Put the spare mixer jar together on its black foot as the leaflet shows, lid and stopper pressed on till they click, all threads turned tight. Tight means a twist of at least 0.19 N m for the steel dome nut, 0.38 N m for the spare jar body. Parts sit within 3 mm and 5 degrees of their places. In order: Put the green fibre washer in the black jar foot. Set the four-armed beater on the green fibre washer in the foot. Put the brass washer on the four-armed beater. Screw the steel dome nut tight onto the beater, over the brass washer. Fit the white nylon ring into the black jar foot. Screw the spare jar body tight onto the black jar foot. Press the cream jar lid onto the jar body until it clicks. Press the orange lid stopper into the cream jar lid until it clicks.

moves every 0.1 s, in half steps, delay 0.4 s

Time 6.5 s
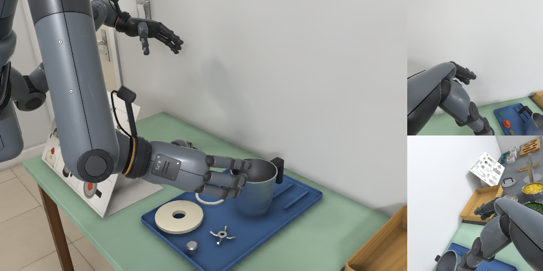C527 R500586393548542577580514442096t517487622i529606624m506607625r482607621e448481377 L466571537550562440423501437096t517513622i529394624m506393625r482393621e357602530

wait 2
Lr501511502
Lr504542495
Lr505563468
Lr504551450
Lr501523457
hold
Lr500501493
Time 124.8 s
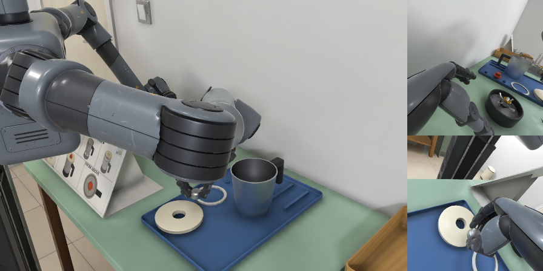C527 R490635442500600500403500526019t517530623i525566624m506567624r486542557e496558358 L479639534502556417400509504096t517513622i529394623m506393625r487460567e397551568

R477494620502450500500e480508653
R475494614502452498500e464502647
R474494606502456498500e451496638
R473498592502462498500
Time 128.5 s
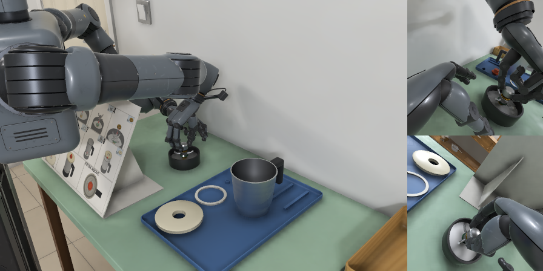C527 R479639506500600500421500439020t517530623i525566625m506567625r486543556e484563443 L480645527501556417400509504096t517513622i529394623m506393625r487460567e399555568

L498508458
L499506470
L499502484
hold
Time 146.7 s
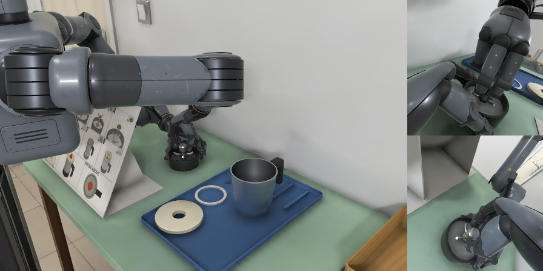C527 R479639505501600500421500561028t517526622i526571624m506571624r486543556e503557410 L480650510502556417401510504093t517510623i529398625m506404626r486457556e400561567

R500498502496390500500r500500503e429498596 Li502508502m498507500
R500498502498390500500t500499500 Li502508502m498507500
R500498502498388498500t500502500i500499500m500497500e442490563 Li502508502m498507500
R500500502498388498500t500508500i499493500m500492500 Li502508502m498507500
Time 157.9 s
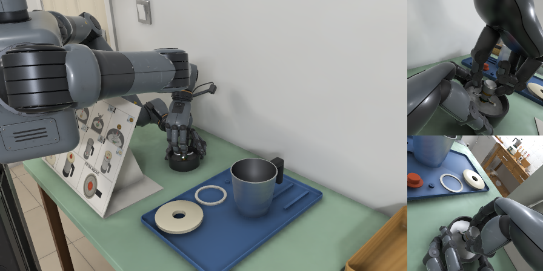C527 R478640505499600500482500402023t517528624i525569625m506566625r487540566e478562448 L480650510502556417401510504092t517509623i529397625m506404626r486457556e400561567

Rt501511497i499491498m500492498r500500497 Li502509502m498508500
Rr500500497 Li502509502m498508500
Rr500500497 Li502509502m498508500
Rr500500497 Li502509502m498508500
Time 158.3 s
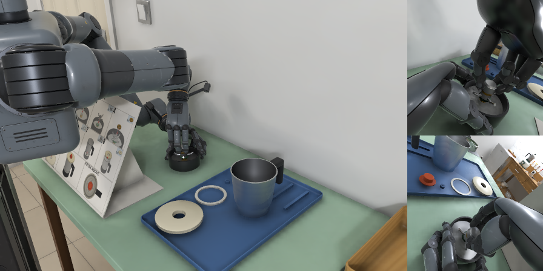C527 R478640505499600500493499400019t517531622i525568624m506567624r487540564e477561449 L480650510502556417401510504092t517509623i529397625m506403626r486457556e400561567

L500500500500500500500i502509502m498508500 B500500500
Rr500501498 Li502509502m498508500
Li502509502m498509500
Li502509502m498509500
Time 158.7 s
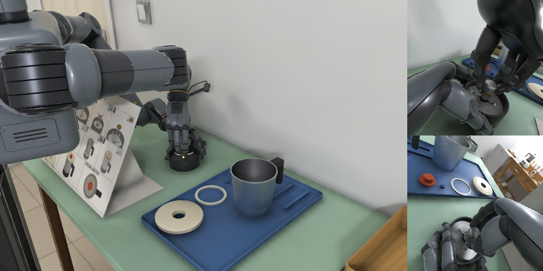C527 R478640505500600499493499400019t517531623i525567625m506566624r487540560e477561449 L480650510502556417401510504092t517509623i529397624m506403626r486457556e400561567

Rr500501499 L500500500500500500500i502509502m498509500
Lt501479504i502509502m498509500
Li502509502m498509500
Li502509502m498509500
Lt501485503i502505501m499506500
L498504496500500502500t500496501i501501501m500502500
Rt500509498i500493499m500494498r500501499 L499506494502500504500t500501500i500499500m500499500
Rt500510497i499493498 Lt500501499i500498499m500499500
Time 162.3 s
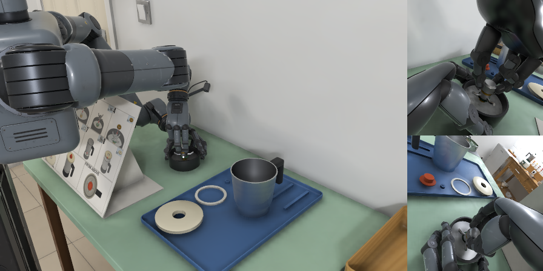C527 R479640506500600500493500400018t517531623i525566625m506566624r486543556e477561449 L480650510502556417401509504095t517509621i529395624m506400626r486457556e400562567

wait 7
Li500502500
hold
hold
hold
hold
hold
hold
Li500502500
Li500503500
hold
hold
hold
L498504496
L499504494
L499504492t501497500
L497504490
hold
Lt501491504i500502501m500500499r500503510
L499504492t501492503i500501500m500501499
Lt501492502m500502499
Lt501490502i500503501m500501500
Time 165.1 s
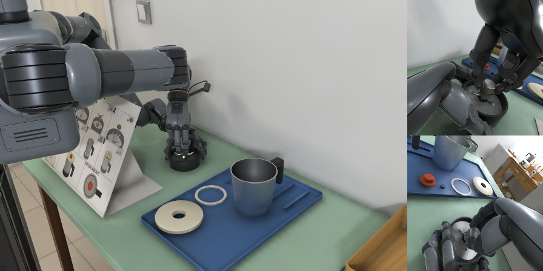C527 R479640505500600499493499400018t517531623i525567625m506566624r486543556e477561449 L480650509503556417401509503095t516509621i529395624m506400626r486457556e399562567

Lt501482503i499508503m500504501r500499499
Lt501474503i499512504m500508501r500500497
Lt502472502i499512503m500510500
Lr500500497
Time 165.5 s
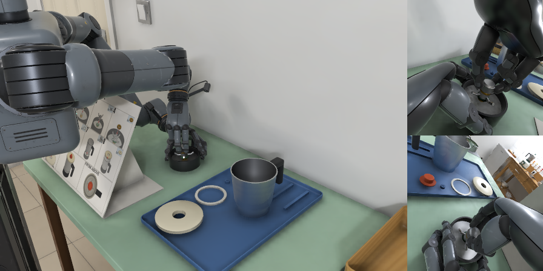C527 R479640505500600499493499400018t517531623i525567625m506566624r486543556e477561449 L480650509502556417400509503095t516509622i529394623m506400625r487460566e399562567

Li499512503r500500497
L499506492r500500497
hold
Lr500499497
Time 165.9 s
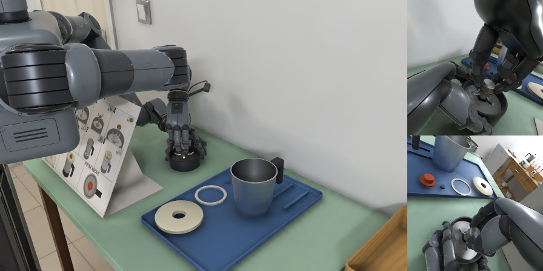C527 R479640505500600499493499400018t517531623i525567625m506566624r486543556e477561449 L480650509502556417400509503093t516507623i529395624m506401625r487460563e399561567

hold
hold
R500498500 Lr500499498
R500498498502510500500
R502500498502552500500
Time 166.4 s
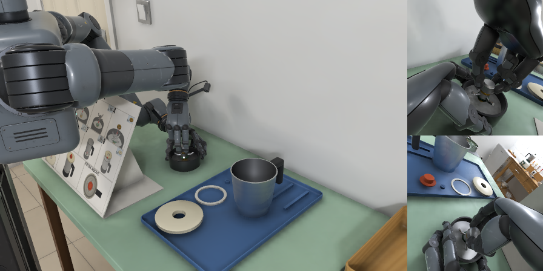C527 R479640505500600499493499400018t517532623i525567625m506566624r486543556e477561449 L480650509502556417400509503093t516507623i529395624m506401625r487459559e399561567

R502500498500592500500
R500500498500608500500e529510471
R500500498502610500500
R498500498502612502500e563504432
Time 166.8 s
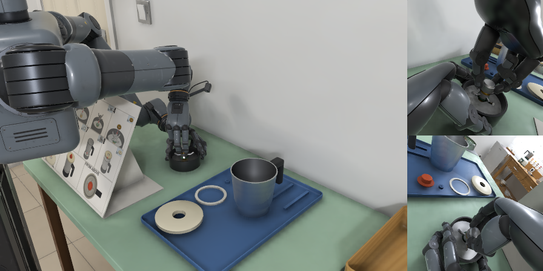C527 R479640505500600500485500401018t517531623i525567625m506566624r486543556e478561448 L480650509502556417401509504092t516507623i529395624m506401625r487458557e399562567

R498500498502612502500
R498500498502612502500e563502401
R496500498502610502500
R496500500502610502500e547482402
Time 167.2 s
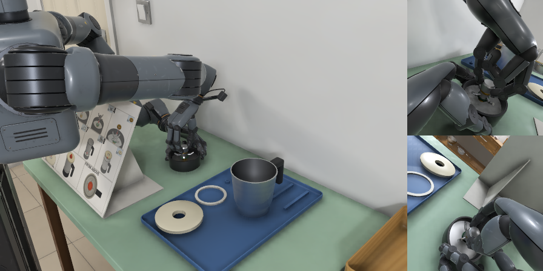C527 R479640505501600500418501442018t517531623i525567625m506566624r486543556e485564442 L480650509502556417401509504092t516507623i529395624m506401625r487458556e399562567

R498500500502606500500t501508498i500495499m500497499
R498500502502590500500t501503499i500499500m500499500e524458436
R498500504502576502500t500501500i500502500m500501500e515424473
R498500504502568502500t501500500i500502500m500502500e501382516
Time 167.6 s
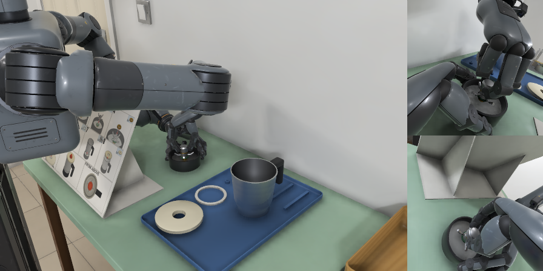C527 R479640504501600499403501523018t517530623i525565624m506564623r486543556e498564422 L480650509502556417401509504092t516507623i529395624m506401625r487458556e399561567

R498500502502542502500t501500500i500503500m500504500
R498498500502512500500t501500499i500503500m500504500 L500506496500500502500
R500502500500478500500t501497499i500505500m500506500r500499502e505544486
R502502500500448500500t501497500m500504501r500498506e504602480
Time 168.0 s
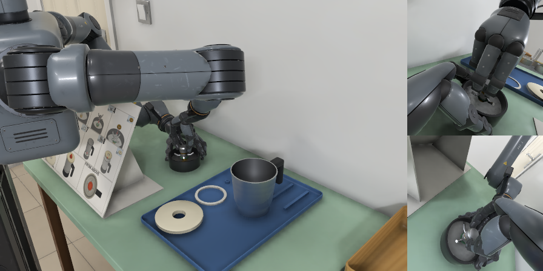C527 R479640504500600499437501578022t516527624i525566625m506564623r486543556e504552409 L480650508502556417401510504092t516507623i529395624m506401625r487458556e399562567

R504502498500434500500t500497500m500503501r500497507
R506502499498420500500r500499506 L500506498
R502500502498404502500m500501500r500500504
R500500504498392502500r500500503 Lt502474502r500499500
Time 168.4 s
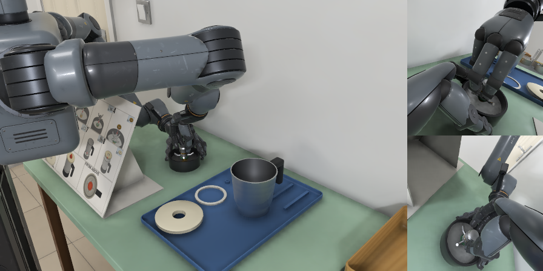C527 R478640504500600500437500578031t517523623i526571625m506570624r487542558e504545410 L480650508502556417401509504092t516507623i529395624m506401625r487458556e399562567

R502500502500388502500e450514604
R500500502498388502500
R500498504498388500500
R500498504498388498500e432494586
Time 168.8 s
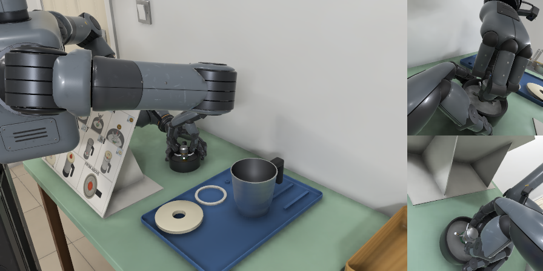C527 R479640504500600500406500534035t517521623i526572625m506572624r487540565e501562416 L480650508502556417401510504092t516507623i529395624m506401625r487458556e400562567

R500498502498390498500
R500498502498390500500t500506500i499494500m500494500e451488550
R500498502498388500500t500511500i500499500m500489500
R500498502498416498500t500502500i500499500m500501500
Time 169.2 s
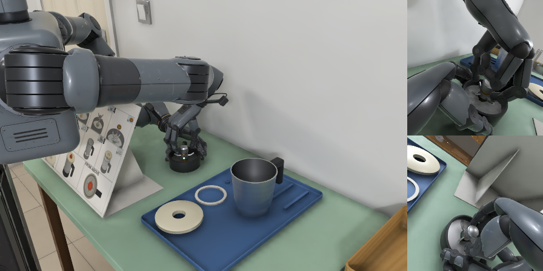C527 R479640505499600501417500444035t517520623i526572625m506572624r487540566e488564437 L480650508502556417401510504092t516507623i529395624m506401625r486457556e399562567

R502500502498462498500t500503499i500497499m500501499r500500498 Lt501475502
Rt501507498i499493499m500498498r500500497
Rt501510497i499493498m500495498r500500497
R502500500500530500500t501511497i499490498m500492498r500500497
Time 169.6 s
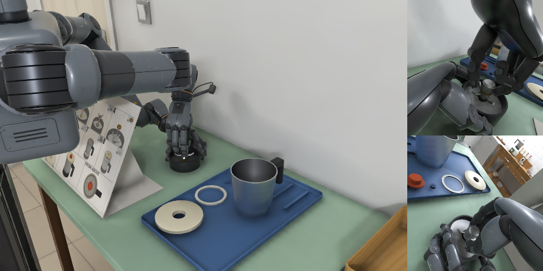C527 R478640505499600500484500401026t517527623i526572625m506568625r487540566e479562448 L480650508502556417401510504092t516507623i529395624m506401625r486457556e400562567

R502500500500574500500m500492498r500500497e505508492
R500500500500602500500r500500497
R500500500502610500500r500500497
R500500500502612500500e556504441
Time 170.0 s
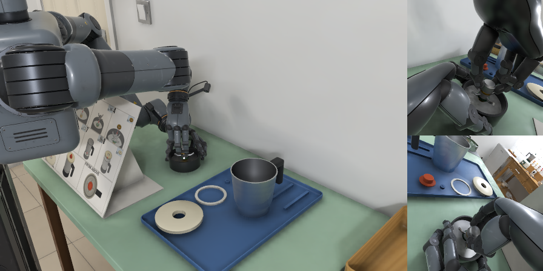C527 R479640505500600500490500401020t518533621i526570624m506569624r487540563e478562448 L480650508502556417401510504092t516507623i529395624m506401625r486457556e400562567

R498500500502612502500t500508498m500495499r500501498
R496500500502610502500r500501498e564500412
R496500500502610502500
R496502502502610502500t500511497i499492499m500496499r500501499e551488400
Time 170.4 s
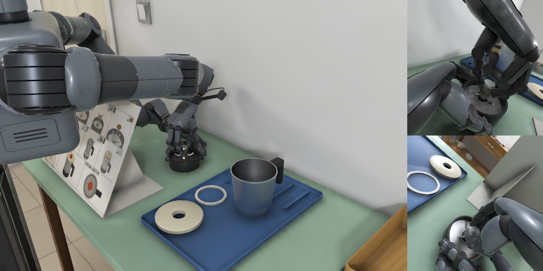C527 R479640505501600500432501427018t518533622i526569624m506567624r487540560e483564443 L480650508502556417401510504092t516507623i529395624m506401625r486457556e400562567

R496502502502610502500i499493499
R496502504502600502500t500506499i500497500m500499500
R496502504502584502500t501501500i500501500m500501500r500499500e518452454
R495502506502572500500t501500500i500503500m500502500e511408493
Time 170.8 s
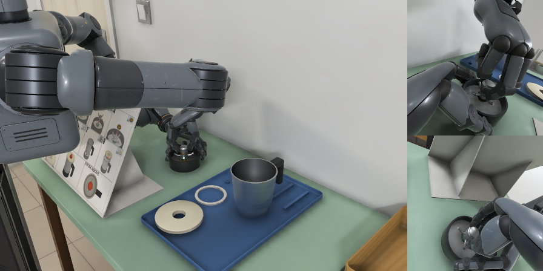C527 R479640504501600500401501512019t517531622i525567624m506565624r487541557e497563425 L480650508502556417401509504092t516507623i529395624m506401625r486457556e400562567

R496502504502554500500t502501499i500503499m500503500e498396522
R498500500502526500500t502501499i500504500m500503500
R500500500502494500500t502501499i500504500m500504500
R502502502500462500500t502502499i500502500e504576482
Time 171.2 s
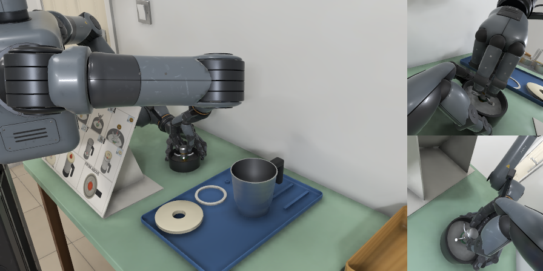C527 R479640504500600499433501574022t516527623i525567625m506564624r487541557e504556409 L480650508502556417401509504092t516507623i529396624m506402625r486457556e400562567

R504502500498440500500t502503499e497604490
R506504499498428500500t502504499m500501500
R504502500500412500500
R502500504500396500500t500503500
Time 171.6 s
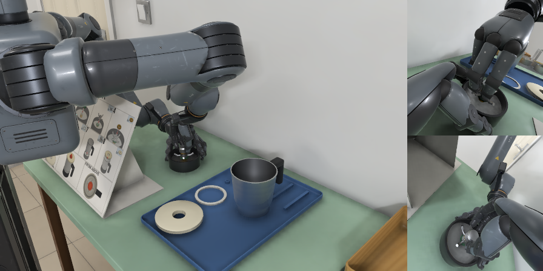C527 R478640504500600500441500581030t517523623i526571624m506569624r487541557e504544411 L480650508502556417401510504092t516507623i529396624m506402625r486457556e399562567

R502500502498388500500e456516604
R502500502498386500500t499501500
R502498502498388500500t499500500
R502498502498388500500t499497500m500501500r500500504e431496594
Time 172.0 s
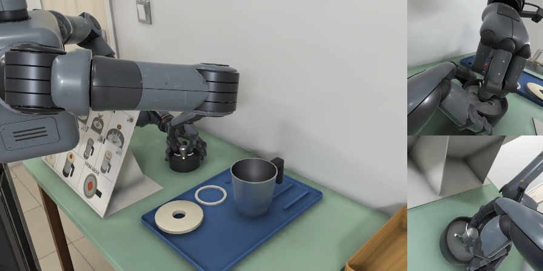C527 R479640504500600501406500534028t519526622i526571624m506570624r487541557e501561414 L480650508502556417401510504092t516507623i529396624m506402625r486457556e400562567

R502498502498388500500t499495501i500501501m500502501r500499505
R500498502498388500500t499499501i500498501m500498501r500499509
R502500502498388498500t500507501i500501500m500492501e460486540
R502498502498398498500t500501500i500499499m500500499
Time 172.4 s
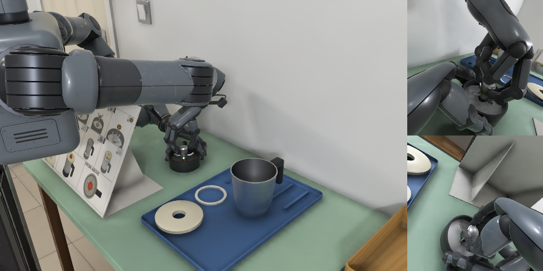C527 R479640505500600501407500463027t518527622i526571624m506570624r487541557e491565434 L480650508502556417401510504092t516507623i529396624m506402625r486457556e399562567

R502498500496438498500t500504499i500496499m500500499r500501499
Rt501507498i499492499m500497498r500500497
R502500500500496500500t501511497i499492499m500494498r500500497
R502500502500498500500r500500497
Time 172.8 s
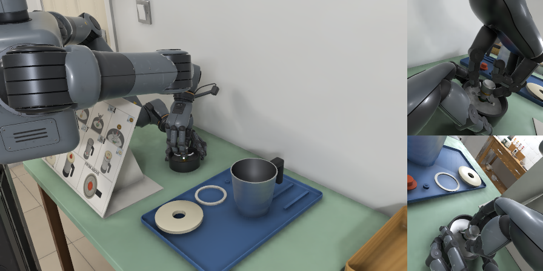C527 R478640505499600501475501403027t517528623i526573625m506568625r487540566e479563447 L480650508502556417401510504092t516507623i529396624m506402625r486457556e400562567

Rt500508498i499491498m500493498r500500497
Rr500500497
Rm500493498r500500497
Rt501507498r500500497
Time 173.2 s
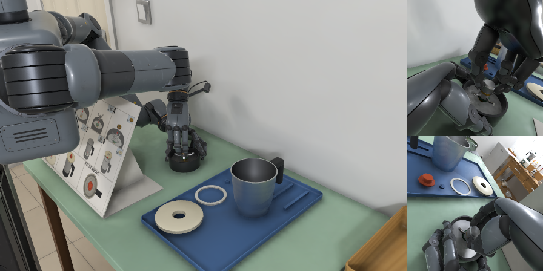C527 R479640505500600500492500400019t518533622i526570624m506569624r487540564e479561448 L480650508502556417401510504092t516507623i529396624m506402625r486457556e399562567

Rr500501497
R502500498 Lt501476502i499512503m500509501
R502500496500510500500r500501499
R502500496500550500500r500501499
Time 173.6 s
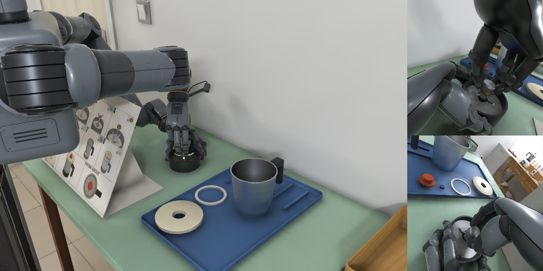C527 R479640505500600500492500400018t517534622i526569624m506568624r487540560e478562448 L480650508502556417401510504092t516507623i529396624m506402625r486457556e399562567

R502500496500590500500e513510485
R502500496500608500500t501511497r500501499
R500502496502610502500e549508450
R500500496502610502500
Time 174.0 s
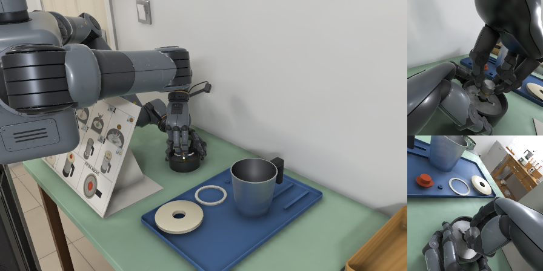C527 R479640504500600500484500401019t517532622i525568624m506567624r487541557e479562448 L480650508502556417401510504092t516507623i529396624m506402625r486457556e399562567

R498500498500610502500e562504417
R496502498500608502500
R496502498502608500500e556492399
R496502500502610500500
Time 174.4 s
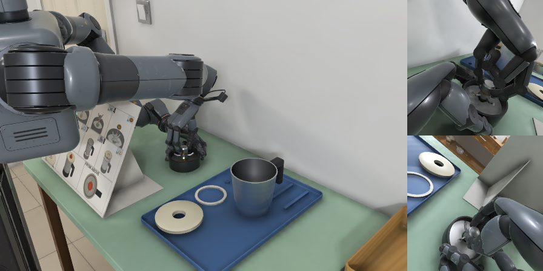C527 R479640504501600500418501443018t517532622i525567624m506566624r486542556e485564441 L480650508502556417401510504092t516507623i529396624m506402626r486457556e399562567

R496502500502606502500t501509498i500496500m500497500
R496502502502590502500t500503499i500499500m500499500e524456440
R496500504502576500500t501500500i500501500m500501500e514416481
R497502506502566500500t501500500i500502500m500502500e500384522
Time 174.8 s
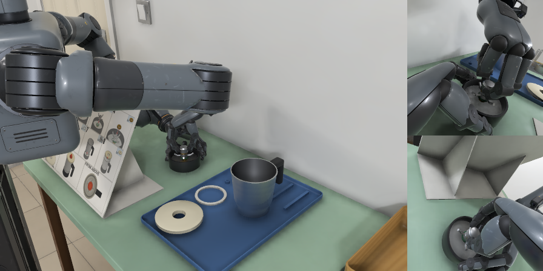C527 R479640503501600500403501523018t517531623i525567624m506566623r486542556e499563421 L480650508502556417401510504092t516508623i529396624m506402626r486457556e399562567

R500500502502540500500t501500500i500503500m500503500
Rt501501499i500504500m500503500
R502504500500476498500t501500499m500503500e505546486
R504504500498448498500t502500499i500501500e504600478
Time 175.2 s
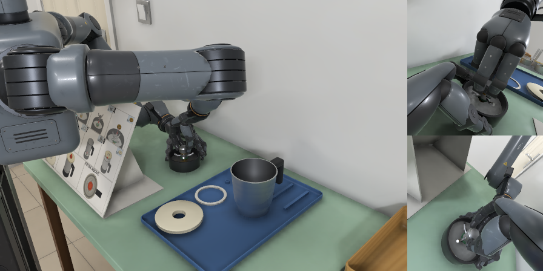C527 R478640503500600500438500578022t516527623i525567624m506566624r486542556e504552408 L480650508502556417401510504092t516508623i529396624m506402626r486457556e399562567

R504502498498434500500t501501499
R506502501500420500500
R504500502500402500500t500498500i500501500m500501500r500499503
R502500502498390500500t500497501m500502500r500499505
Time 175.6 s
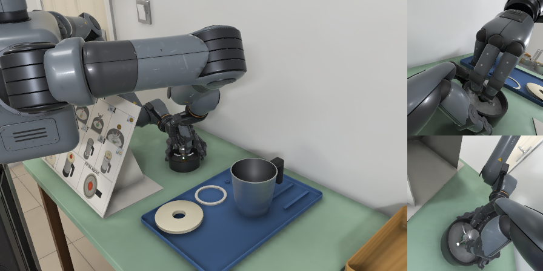C527 R478640503500600500437500578029t516525623i526571624m506570624r486542556e504545410 L480650508502556417401510504092t516508623i529396624m506402626r486457556e400562567

R502500502498388500500t500496501i500502500r500499505e450516606
R502500502498388500500m500501501r500499506
R502498502498388500500r500499505e434496600
R502500502498388498500r500499504
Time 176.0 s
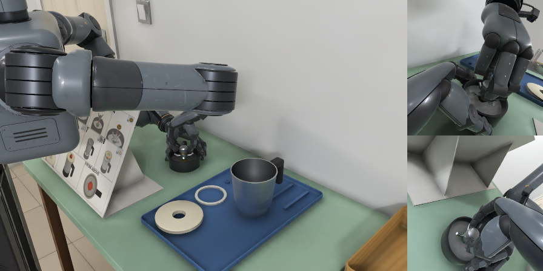C527 R479640503500600501403500524029t517525622i526571624m506571624r487542558e501562415 L480650508502556417401510504092t516508623i529396624m506402626r486457556e399562567

R502498502498386498500i500501501m500499500
R502498502498386498500t500505501i500495501m500494500r500500501e453488552
R502498502498388498500t500511500i499489500m500489500
R502498502498418498500t500503500i500498500m500498500
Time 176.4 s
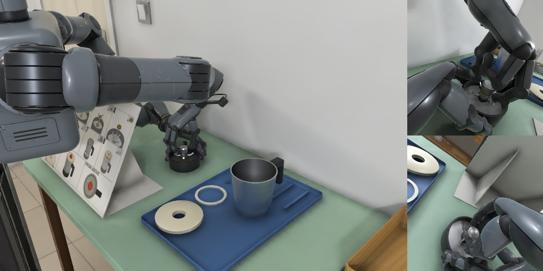C527 R479640504499600501417500444034t517522623i526572624m506572625r487540565e489564436 L480650508502556417401510504092t516508623i529396624m506402626r486457556e400562567

R502498502498462498500t500506498i500497498m500497498r500500499
Rt501509497i500495498m500496497r500500497
R504500500t501512496i499493498m500494497
Rt501510497i499492498m500493497r500500497
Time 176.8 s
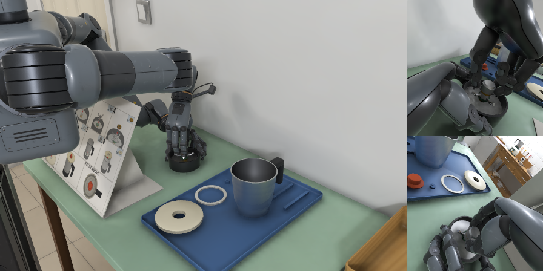C527 R478640504499600500483500401022t517528624i525568625m506566625r487540566e480562447 L480650508502556417401510504092t516508623i529396624m506402626r486457556e399562567

Rm500493498r500500497
Rr500500497
Rr500500497
Rr500500497 L500500500500500500500
hold
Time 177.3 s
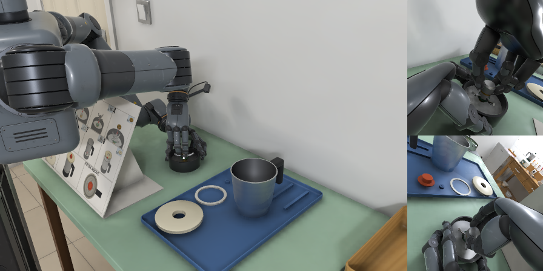C527 R478640504500600500492500400019t517532622i525568624m506566624r487540563e479561448 L480650508502556417401510504092t516508623i529396624m506402626r486457556e399562567

hold
Rr500501499
hold
L500500500
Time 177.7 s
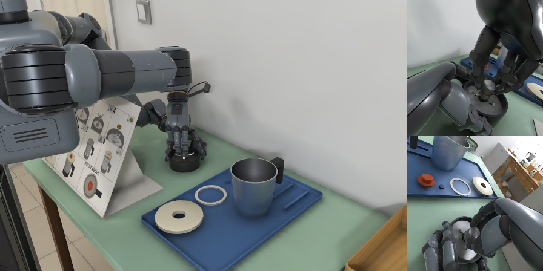C527 R479640504500600500492500400019t517531622i525567624m506566624r487540559e479561448 L480650508503556417401510504092t516507623i529396624m506402626r486457556e399562567

Rr500501499
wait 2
Lt501485502i500508502m500506500
L498504498t500496501i500502501m500501500
L496506496500500502500t500501500i500499500m500499500
L496506498t500501500i500498499m500499500
Lt500502500m500498500
L498504498m500498500
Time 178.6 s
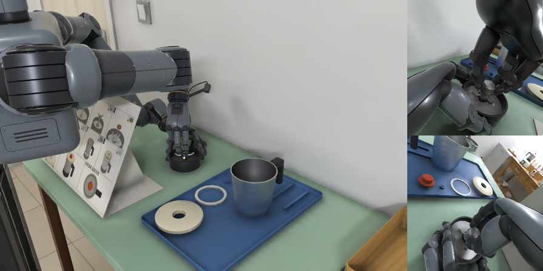C527 R479640504500600500492500400019t517531622i525567624m506565624r487542557e479561448 L480650508502556417401510504092t515507623i529396624m506402626r486457556e399562567

Lt500502499m500497500
Li500501500
hold
Lt500501500
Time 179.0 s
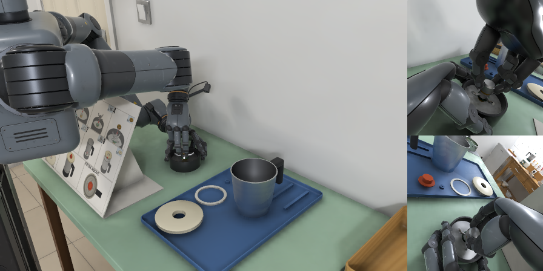C527 R479640504500600500492500400019t517531622i525567624m506565624r487542557e479561448 L480650508502556417400509503096t515510622i529394623m506399625r486457556e399562567

hold
hold
hold
hold
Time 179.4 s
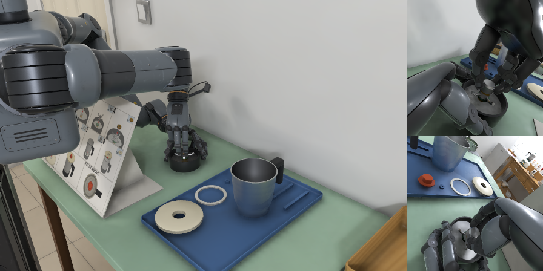C527 R479640504500600500492500400019t517531622i525567624m506565624r487542557e479561448 L480650508503555417401510503096t515512622i529394623m506397626r486457556e399562567

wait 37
L498504498
L496504496
L497504494
L497504494
hold
L496504496502502502500
Lt501497501i500501500m500499499r500502505
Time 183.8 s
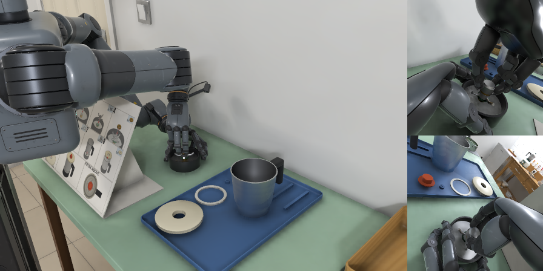C527 R479640504500600500492500400019t517531622i525567624m506565624r487542557e479561448 L480650508503555417401510503096t515513622i529394624m506397626r486457556e399562567

Lt502489502m500504499r500503510
Lm500509499
Lt501491502i500504501m500501500
Lt500491502i500507502r500499500
